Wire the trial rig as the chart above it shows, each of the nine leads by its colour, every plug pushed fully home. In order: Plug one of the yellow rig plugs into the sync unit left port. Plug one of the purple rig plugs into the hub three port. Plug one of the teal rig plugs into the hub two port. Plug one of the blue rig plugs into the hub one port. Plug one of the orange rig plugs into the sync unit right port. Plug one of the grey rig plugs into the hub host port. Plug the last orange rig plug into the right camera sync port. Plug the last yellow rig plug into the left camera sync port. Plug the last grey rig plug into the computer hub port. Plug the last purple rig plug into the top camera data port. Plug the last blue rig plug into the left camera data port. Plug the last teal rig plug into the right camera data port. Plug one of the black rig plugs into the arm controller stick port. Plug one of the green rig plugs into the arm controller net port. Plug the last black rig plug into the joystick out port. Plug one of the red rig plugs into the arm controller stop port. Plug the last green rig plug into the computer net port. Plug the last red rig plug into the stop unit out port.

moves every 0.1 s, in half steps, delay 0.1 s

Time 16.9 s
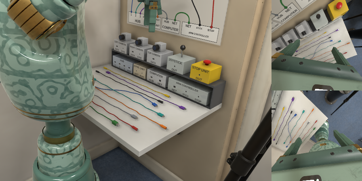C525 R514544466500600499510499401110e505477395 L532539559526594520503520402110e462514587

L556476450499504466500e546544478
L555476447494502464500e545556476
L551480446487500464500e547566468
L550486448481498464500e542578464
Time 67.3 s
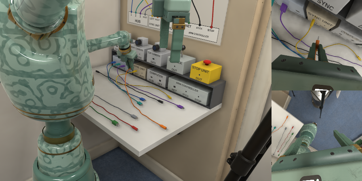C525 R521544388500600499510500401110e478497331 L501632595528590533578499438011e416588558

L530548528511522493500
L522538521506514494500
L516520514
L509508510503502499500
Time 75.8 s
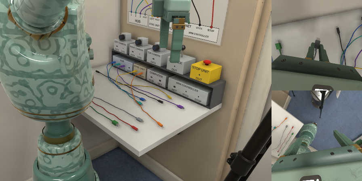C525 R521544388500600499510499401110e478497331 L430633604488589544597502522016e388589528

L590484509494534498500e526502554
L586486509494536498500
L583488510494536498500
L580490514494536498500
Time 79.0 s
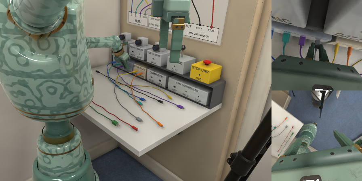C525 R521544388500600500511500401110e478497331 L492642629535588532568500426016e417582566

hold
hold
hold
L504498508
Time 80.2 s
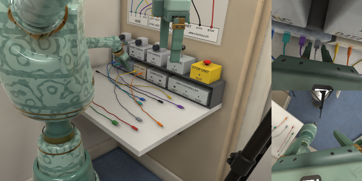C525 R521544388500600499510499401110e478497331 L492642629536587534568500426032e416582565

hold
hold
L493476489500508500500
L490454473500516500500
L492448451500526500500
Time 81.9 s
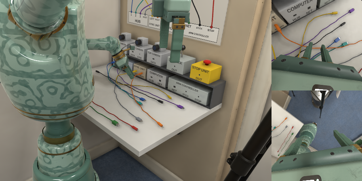C525 R521544388500600499510499401110e478497331 L503633561554584495490500401029e401584557

L527508393501532498500e526522486
L529508394500530500500e533524484
L531506394498530499500e542524483
L531506394498530499500e547526481
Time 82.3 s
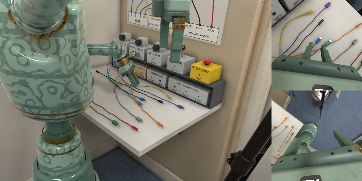C525 R521544388500600499510499401110e478497331 L510635538552584483467501406029e409589553

L532506397500530500500e552528478
L534504398499530502500e561526477
L537502396499532502500e567524473
L538502399501532503500
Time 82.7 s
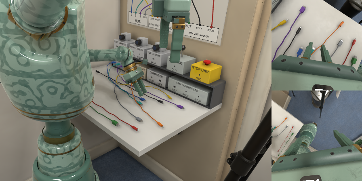C525 R521544388500600499510499401110e478497331 L518637515546584471446501416029e422595547

L538504399501532503500
L539508401501534503500
L538514403501534503500e580512454
L538526410501534503500e575506450
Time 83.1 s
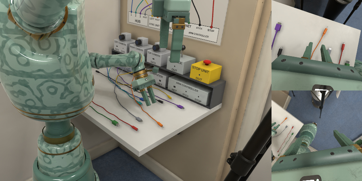C525 R521544388500600499510499401110e478497331 L526639493535586462426501433029e439598539

L534536421501532503500e569500454
L524540445501524503500
L513538471500516500500
L504522489
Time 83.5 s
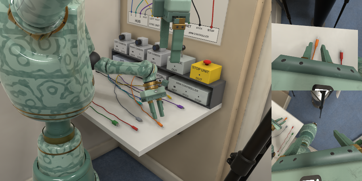C525 R521544388500600499510499401110e478497331 L532647480526587457414500449029e451598531

hold
L497500501500500500500
L499500502
hold
L502504501
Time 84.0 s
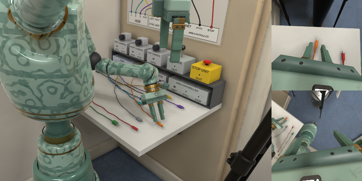C525 R521544388500600499510500401110e478497331 L532648480526587457414501449029e451598531

L502508501500502500500
L504510499
L504510499500502500500
L500510500
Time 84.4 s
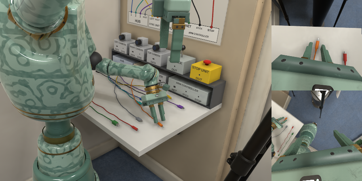C525 R521544388500600499510500401110e478497331 L533650479525587457413500450029e452598531

L500508500
L501510498
L501510498
L501510498
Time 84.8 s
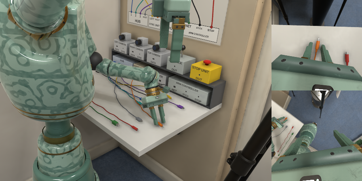C525 R521544388500600499510500401110e478497331 L533653479525587457413500451029e452598530

L500500500
hold
hold
hold
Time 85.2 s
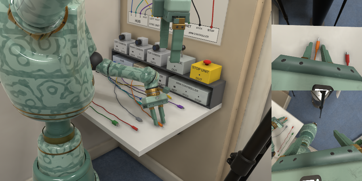C525 R521544388500600499510500401110e478497331 L533653479525587457413500451029e452598530

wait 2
L500500500500500500471
hold
L500498500
hold
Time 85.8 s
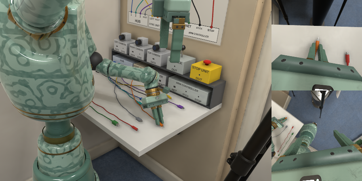C525 R521544388500600499510500401110e478497331 L533652479525587457413500451011e453598530

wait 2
L497474508500492500500
L495448515500482500500
L489440532500474500500
L485444550500468500500
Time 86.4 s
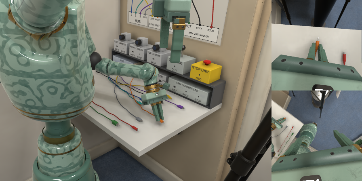C525 R521544388500600499510500401110e478497331 L533645482529587459418501443011e448598533

L481452565502464501500
L480462574502462501500e452502521
L480470580502462501500e451502519
L479474584502464501500e452498521
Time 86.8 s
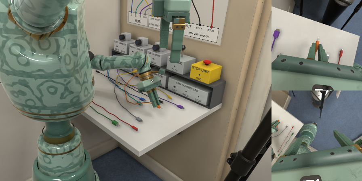C525 R521544388500600500510500401110e478497331 L529635496539587469437501423011e438599538

L478476586502464501500
L477478588502462501500
L477478589502462501500
L478478592504462501500
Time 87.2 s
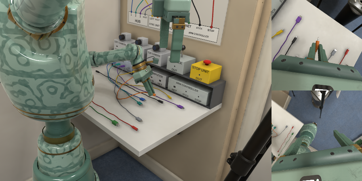C525 R521544388500600500510500401110e478497331 L524630515546587482461502408011e429597543

L478478592502462501500
L477476594502464501500e471494511
L477474594501464503500
L477474596501462503500
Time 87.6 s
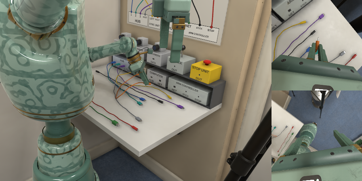C525 R521544388500600500510500401110e478497331 L520625533549587494484502401011e423596546

L473476599502462501500
L470474602500462500500
L468474601500464500500
L468476603500464500500e485490514
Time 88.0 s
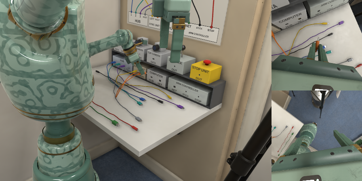C525 R521544388500600500510500401110e478497331 L513619557548587510517502401011e417592551

L466476602500464500500e487490512
L466478602500466500500e488488515
L467480605500466500500e492488516
L470482604501466498500e500490517
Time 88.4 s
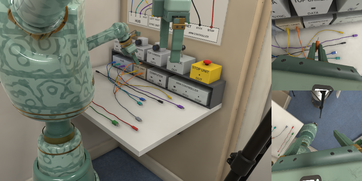C525 R521544388500600500510500401110e478497331 L506614580544587521542501409011e415590554

L477488602501466498500
L487496597501466498500
L499502576501472498500
L508508549502482501500
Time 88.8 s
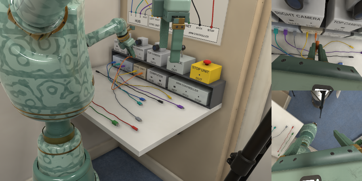C525 R521544388500600499510500401110e478497331 L501612602538587531563500423011e418588558

L512506527502490501500
L510502514
hold
L502500501
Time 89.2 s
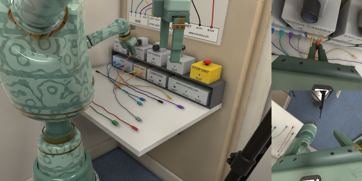C525 R521544388500600499510500401110e478497331 L503613607536587534568500427011e421588560

hold
hold
hold
L503498503
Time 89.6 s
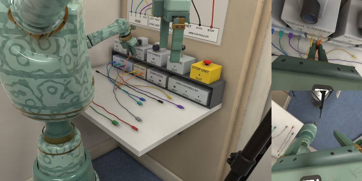C525 R521544388500600499510499401110e478497331 L504613607536587534568500427011e421588560

L507498509
L509500510
L509500510
L509498510
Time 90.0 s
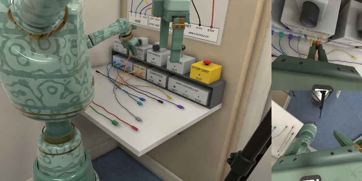C525 R521544388500600499510499401110e478497331 L505613609536587534568500427011e423587561

L509498510
L509498510
L512498513
L516498516
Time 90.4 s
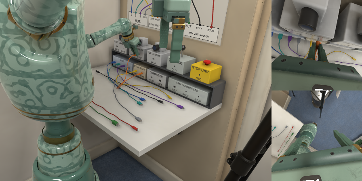C525 R521544388500600500510500401110e478497331 L507613611536587534568500427011e425586562

L516498516
L514500515
hold
hold
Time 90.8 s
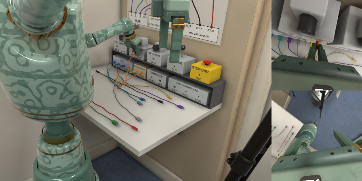C525 R521544388500600500511500401110e478497331 L508613612535588533568500427011e427586563

L502498505
L499498502501500496516
L498498499
hold
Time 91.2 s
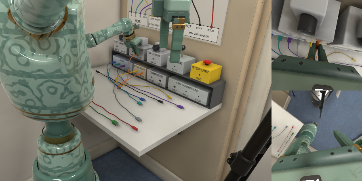C525 R521544388500600499510499401110e478497331 L508613612536587533568500427027e426586563

hold
hold
hold
hold
hold
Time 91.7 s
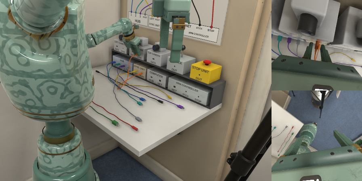C525 R521544388500600499510499401110e478497331 L508613612537587534568500427027e426586563

hold
L499500497
hold
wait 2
L493474491502508501500
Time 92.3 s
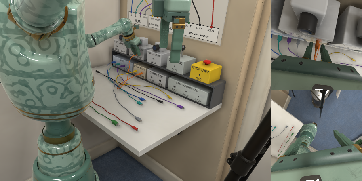C525 R521544388500600499510499401110e478497331 L508613612537587534568500427027e425586562

L487452476501516503500
L493452461501526503500
L503462450501534503503
L513478445501538503500
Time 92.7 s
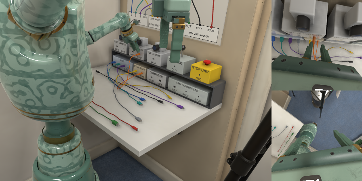C525 R521544388500600499510499401110e478497331 L507604604541587528553502415030e422584565

L521494442502538501500e498500499
L527508442502538501500e505506493
L531518441502538501500e509508493
L536528441500538500500
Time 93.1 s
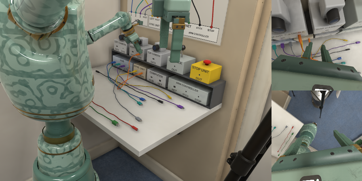C525 R521544388500600499510499401110e478497331 L513605591546587517527504404030e422585564

L538534441501538498503
L542536443501536498500
L543540443503536499500
L543544443503538499500
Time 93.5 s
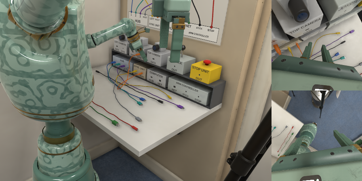C525 R521544388500600499510499401110e478497331 L522613578550587504499506400033e426587562

L546546442501538498500e533514480
L548544443501536498500e538514477
L548544443503536497500e541512481
L548544443503538497500e544508484
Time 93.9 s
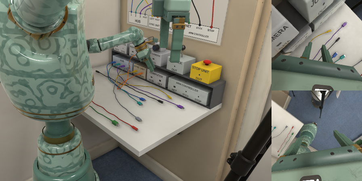C525 R521544388500600499510499401110e478497331 L532624565550586491470507405033e435590558

L549544445501538498500e548506483
L550546448501536498500
L552550448503536499500
L550560454503536497500
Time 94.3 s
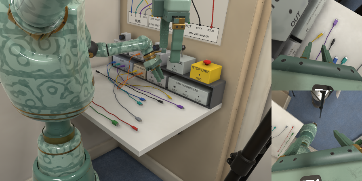C525 R521544388500600499510499401110e478497331 L544634554546586478444509417033e447590554

L545566463503532497500
L534560476503524499500
L521544488503514499500
L510524497501506498500
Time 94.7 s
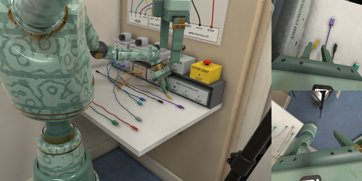C525 R521544388500600499510499401110e478497331 L552647548542586471430511430033e458589549

hold
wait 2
L499500502
hold
L500502500
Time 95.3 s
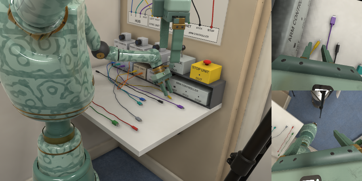C525 R521544388500600499510500401110e478497331 L552648548542586471429511430033e459589549

L502506501499498502500
L504508501499498504500
L504508499497498501500
L501510498
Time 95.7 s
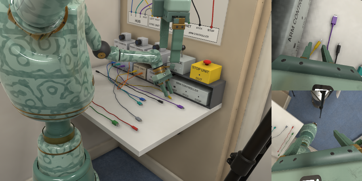C525 R521544388500600499510499401110e478497331 L553650548541586470430509429033e460589548

L500510500500498500500
L500510500
L501510498
L501510498
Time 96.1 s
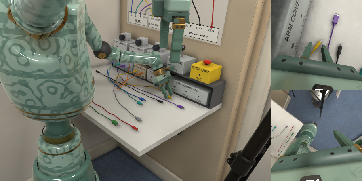C525 R521544388500600499510500401110e478497331 L553652548541586470430509429033e461589547

L500500500
hold
hold
hold
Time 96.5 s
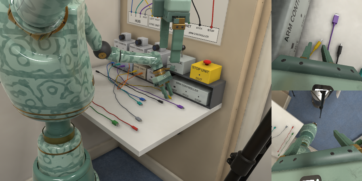C525 R521544388500600499510499401110e478497331 L553652548541586470430509429033e461589548

hold
hold
L500500500500500500467
hold
hold
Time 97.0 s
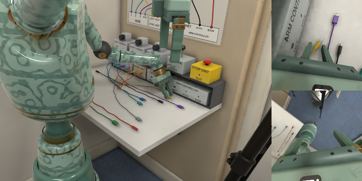C525 R521544388500600499510499401110e478497331 L553652548541586470430509429013e461589548

hold
hold
hold
L494474500500496500500
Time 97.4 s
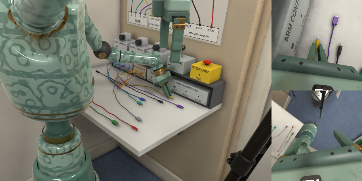C525 R521544388500600499510499401110e478497331 L553652548541586470430509429011e461589548

L487444502500490500500
L474422512500482500500
L462412523497476501500
L455412537497474501500
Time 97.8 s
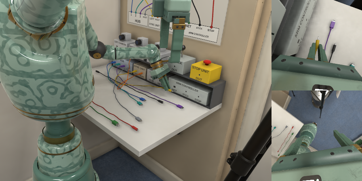C525 R521544388500600500510500401110e478497331 L548637550545586476441509420011e451590553

L450418546497474501500e445492536
L445422553497472501500e444490533
L441428558497470501500
L439434563497468501500
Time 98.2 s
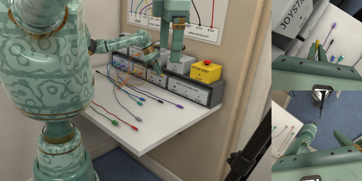C525 R521544388500600500510500401110e478497331 L536620562549586485460508409011e438588561

L438438567497468501500
L437444571497468501500e443478529
L433452574497466501500e441480522
L430458577497464501500e442480515
